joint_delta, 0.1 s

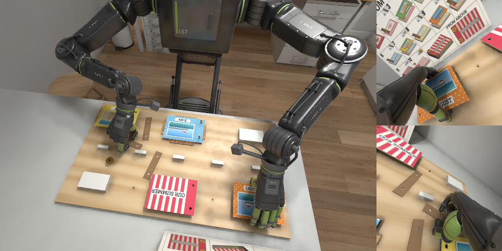R joints 58 46 -71 116 32 -87 80, 487 -188 8, 0 1 -100, 96 -27 0, 10, tips 17 29 107, 18 63 108, 6 45 63, -10 41 57, -22 41 52. L joints 93 41 -111 79 65 -46 55, 631 250 28, -2 -1 -100, -100 -4 2, 96, tips 12 11 122, 22 -112 121, 4 -112 124, -13 -112 119, -28 -112 96. Torso joints 331. Base. Camera 777 59 636, -54 -6 -84, -14 99 2

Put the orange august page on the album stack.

R499500500500499501500490t500505498i501494498m500500500r499501499l500500500 L500500500500500500500492t497490502i500502501m500500500r500499500l500500499 B500500500
